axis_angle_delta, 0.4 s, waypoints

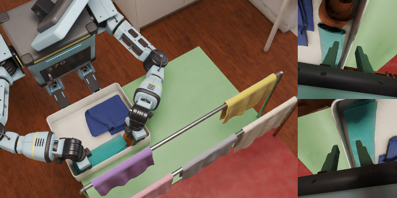R 550 -148 913, 0 10 -99, -100 4 1, 38. L 559 77 907, -1 -30 -95, 100 -4 0, 37. Base. Camera 1148 -119 2372, -43 23 -87, 53 85 -4

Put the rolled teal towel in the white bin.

right position: 1.6 0.1 -4.2; rotation: 0.46 -0.41 0.79 1.1; gripper: 3.6
left position: 1.5 -0.1 -4.2; rotation: 0.98 -0.18 0.03 1.3; gripper: 3.6
base: 0.0 0.0 0.0
